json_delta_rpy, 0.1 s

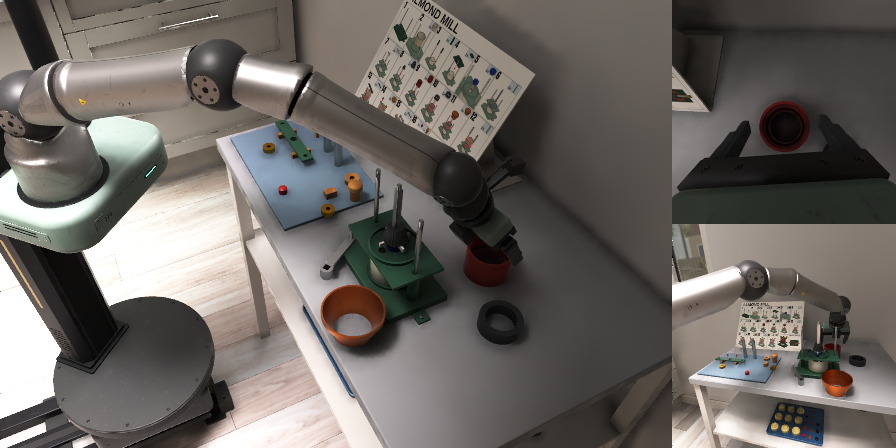R 820 138 84, 31 43 -85, 81 -58 0, 98. Camera 821 -591 806, -26 66 -71, 93 36 -1

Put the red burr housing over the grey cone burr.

{"arm": {"position": {"x": -0.1, "y": 0.0, "z": -6.4}}}
